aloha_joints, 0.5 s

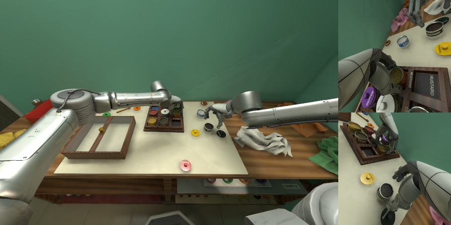R joints 82 93 -109 134 37 -35 70, 540 -328 96, 0 0 -100, 95 31 0, 71, tips 11 7 134, 26 95 136, 7 95 135, -11 44 71. L joints 83 23 -84 82 76 -41 18, 684 -148 62, 0 -1 -100, -45 89 -1, 47, tips 13 -18 134, 26 -82 136, 7 -81 135, -11 -47 60. Torso joints 660. Base. Camera 139 -16 566, 74 -12 -67, -16 -99 0
[1.452, 0.395, -1.465, 1.432, 1.319, -0.722, 0.321, 0.45, 0.013, -0.018, 0.134, 0.026, -0.082, 0.136, 0.007, -0.081, 0.135, -0.011, -0.047, 0.060, 1.436, 1.617, -1.905, 2.343, 0.641, -0.616, 1.225, 0.69, 0.011, 0.007, 0.134, 0.026, 0.095, 0.136, 0.007, 0.095, 0.135, -0.011, 0.044, 0.071, 0.660, 0.000, 0.000, 0.000]

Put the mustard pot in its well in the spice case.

[1.452, 0.394, -1.465, 1.431, 1.319, -0.722, 0.320, 0.31, 0.013, -0.036, 0.131, 0.025, -0.073, 0.134, 0.007, -0.073, 0.133, -0.011, -0.046, 0.060, 1.387, 1.584, -1.885, 2.333, 0.560, -0.641, 1.309, 0.69, 0.011, 0.007, 0.134, 0.025, 0.094, 0.136, 0.007, 0.095, 0.135, -0.011, 0.044, 0.071, 0.660, 0.000, 0.000, 0.000]
